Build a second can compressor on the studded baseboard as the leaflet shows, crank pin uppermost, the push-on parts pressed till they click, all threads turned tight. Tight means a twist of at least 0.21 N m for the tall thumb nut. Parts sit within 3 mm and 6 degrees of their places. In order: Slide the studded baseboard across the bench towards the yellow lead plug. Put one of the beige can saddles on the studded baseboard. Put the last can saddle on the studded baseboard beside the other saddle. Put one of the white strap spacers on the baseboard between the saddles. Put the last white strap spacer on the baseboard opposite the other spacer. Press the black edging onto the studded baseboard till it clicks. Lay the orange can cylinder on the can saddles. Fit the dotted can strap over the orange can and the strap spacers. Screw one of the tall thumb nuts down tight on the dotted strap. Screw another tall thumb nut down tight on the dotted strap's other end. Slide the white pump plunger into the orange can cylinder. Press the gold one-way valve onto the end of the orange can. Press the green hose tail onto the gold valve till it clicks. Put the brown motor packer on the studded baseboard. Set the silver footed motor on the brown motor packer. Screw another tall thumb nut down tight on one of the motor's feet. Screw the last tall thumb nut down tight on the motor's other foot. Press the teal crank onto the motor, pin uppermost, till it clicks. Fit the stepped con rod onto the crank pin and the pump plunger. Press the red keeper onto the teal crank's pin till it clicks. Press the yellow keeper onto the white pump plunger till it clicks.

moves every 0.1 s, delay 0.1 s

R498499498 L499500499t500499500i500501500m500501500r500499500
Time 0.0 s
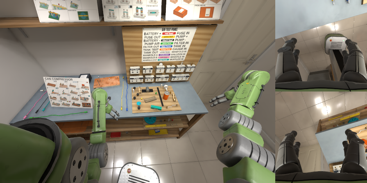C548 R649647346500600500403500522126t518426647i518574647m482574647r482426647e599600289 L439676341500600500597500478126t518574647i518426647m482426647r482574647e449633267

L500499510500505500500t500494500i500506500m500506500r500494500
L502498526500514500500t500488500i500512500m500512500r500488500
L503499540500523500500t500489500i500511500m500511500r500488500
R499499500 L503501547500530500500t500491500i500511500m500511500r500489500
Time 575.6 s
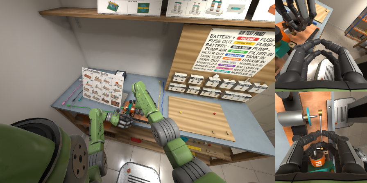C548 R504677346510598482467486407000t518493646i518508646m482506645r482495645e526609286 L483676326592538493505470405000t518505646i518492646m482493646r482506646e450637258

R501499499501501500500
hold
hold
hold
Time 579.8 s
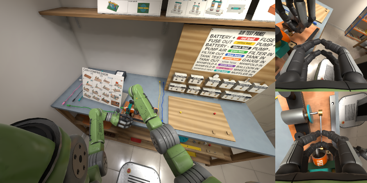C548 R503678348514599495464500407000t518493646i518508646m482506645r482495645e525614280 L483676326592538493505470405000t518505646i518492646m482493646r482506646e450637258

hold
R501499499501499499500
R501499500500499499500
hold
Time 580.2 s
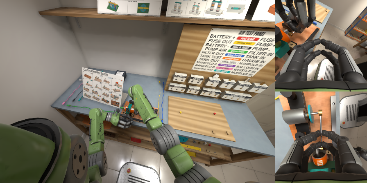C548 R503678348515599496465502406000t518493646i518508646m482506645r482495645e525614280 L483676326592538493505470405000t518505646i518492646m482493646r482506646e449637258

R501499499500499500500
hold
R501499499500499500500 Lt500498498
hold
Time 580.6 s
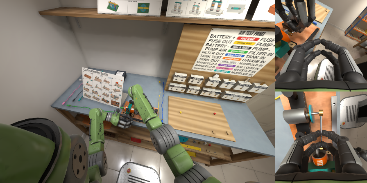C548 R503678348516599496466501406000t518493646i518508646m482505645r482496645e525614280 L483676326592538493505470405000t518505646i518492646m482493646r482506646e450637258

Rt501509496i499490496m500491496r500509496 Lt500498499
R500500499500500501500i499490496
Rt500507497i499492497m500493497r500508497
R501499499501499501500
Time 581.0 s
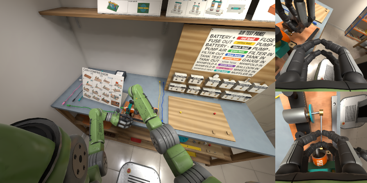C548 R503678348515599495467501406000t519494646i518508646m482505645r482496645e525613281 L483676326592538493505470405000t518505646i518492646m482493646r482506646e450637258

hold
Rr500507497
R501499499
R501499499499500499500
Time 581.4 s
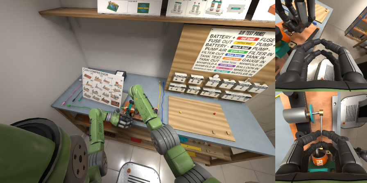C548 R503678348515599496467501405000t518493646i518509646m482507646r482495645e525614280 L483676326592538493505470405000t518505646i518492646m482493646r482506646e449637258

hold
R501499499500499499500
R501499499500499500500
Ri500490496m500493497
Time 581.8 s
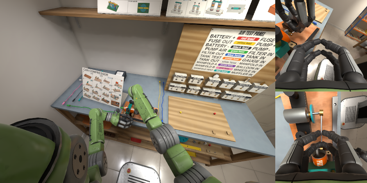C548 R503678348516599496468501405000t518493646i518509646m482506645r482496645e525613280 L483676326592538493505470405000t518505646i518492646m482493646r482506646e450637258

R501499500500499501500
hold
Rt500508496i500489495m500491496r500509496
hold
Rm500490495 Lt500497499
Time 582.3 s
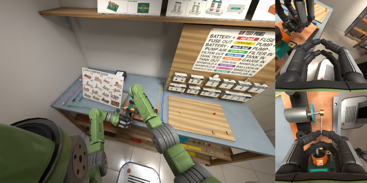C548 R503678349515599496469500405000t518494646i518509646m482507646r482495645e525613281 L483676326592538493505470405000t518505646i518492646m482493646r482506646e450637258

Ri500488495r500510495
R500499498501499499500m500489495
R500499498502498499500t500509496
Ri500488494r500511495
R501499499501498500500
R501499500500498500500i500487494m500488495
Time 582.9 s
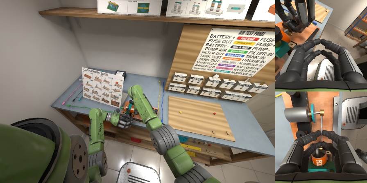C548 R503678349516599498471502404000t518494646i518509646m482506645r482495645e525614280 L483676326592538493505470405000t518505646i518492646m482493646r482506646e450637258

R501500500500498500500m500488494r500512494
R501499500500498500500t500509495i500486494
R501499500501498500500
R501499500501498500500
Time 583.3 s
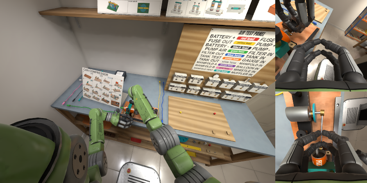C548 R503678349516599498474502404000t518494646i518509646m482506645r482495645e525614280 L483676326592538493505470405000t518505646i518492646m482493646r482506646e450637258

R501499499500497500500
hold
R501499500500498500500
R501499500500498500500
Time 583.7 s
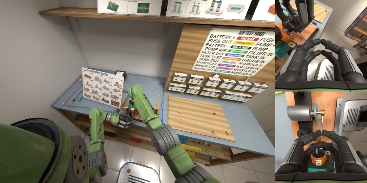C548 R503678349516599499477503403000t518494646i518509646m482506645r482495645e525614280 L483676326592538493505470405000t518505646i518492646m482493646r482506646e449637258

R501499500500498500500
hold
R501499500501499500500
R501499500501499500500
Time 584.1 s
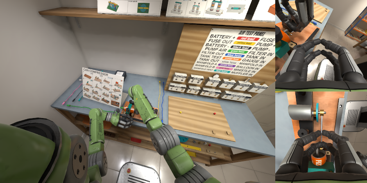C548 R503678350516599499479503402000t518494646i518509646m482505645r482496645e525614280 L483676326592538493505470405000t518505646i518492646m482493646r482506646e450637258

hold
R501499500500499499500
R501499500501499499500
hold
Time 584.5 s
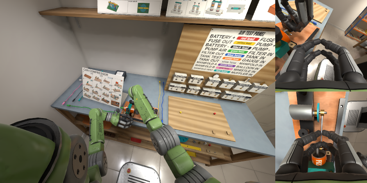C548 R503678350516599500480503402000t518494646i518509646m482506645r482495645e525614280 L483676326592538493505470405000t518505646i518492646m482493646r482506646e449637258

hold
hold
Rt500504498i500493497m500494497r500506497
Rt500501500i500499500m500499500r500501500
Rt500499500i500501500m500501500r500499500
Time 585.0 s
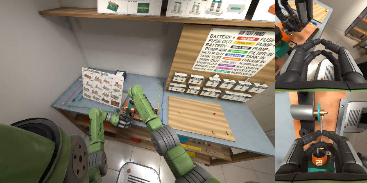C548 R503678350516599501481504402000t518494646i518509646m482506645r482495645e525614279 L483676326592538493505470405000t518505646i518492646m482493646r482506646e449637258

Rt500499500i500502500m500501500r500499500
R501499499t500498499i500502499m500502499r500498499
Rt500498500i500503500m500502500r500497500
Rt500491500i500508500m500509501r500490501
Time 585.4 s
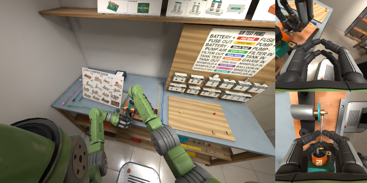C548 R504678350517599501481504402004t518491646i518511646m482508645r482493645e525614279 L483676326592538493505470405000t518505646i518492646m482493646r482506646e450637258

Rt500489500i500509500m500511501r500488501
Rt500491500i500507500r500490501
hold
Rm500503500r500497500
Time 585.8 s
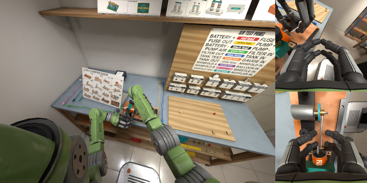C548 R504678350517599501481504402022t518481646i518519646m482518646r482482646e525614279 L483676326592538493505470405000t518505646i518492646m482493646r482506646e450637258

Rr500498500
R500492499
R500479498500501500500
R512472498502505500500
